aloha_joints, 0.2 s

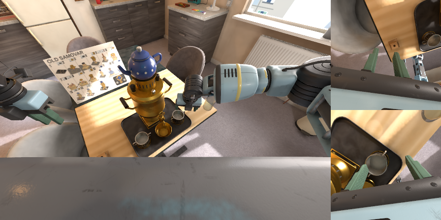R joints 109 26 -111 100 -108 68 -94, 506 -113 888, 24 -3 -97, -11 -99 1, 88. L joints 129 85 -101 130 98 -96 46, 334 384 1051, 0 -1 -100, 1 -100 1, 34. Torso joints 469. Base. Head 0 54. Camera 145 0 1377, 58 0 -81, 0 -100 0
[2.251, 1.479, -1.768, 2.265, 1.704, -1.671, 0.804, 0.31, 1.899, 0.461, -1.940, 1.753, -1.892, 1.188, -1.636, 0.80, 0.469, 0.000, 0.000, 0.000, -0.001, 0.950]

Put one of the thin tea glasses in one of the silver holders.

[2.251, 1.479, -1.768, 2.264, 1.703, -1.671, 0.803, 0.31, 1.940, 0.553, -1.930, 1.740, -1.855, 1.169, -1.795, 0.80, 0.469, 0.000, 0.000, 0.000, -0.001, 0.950]
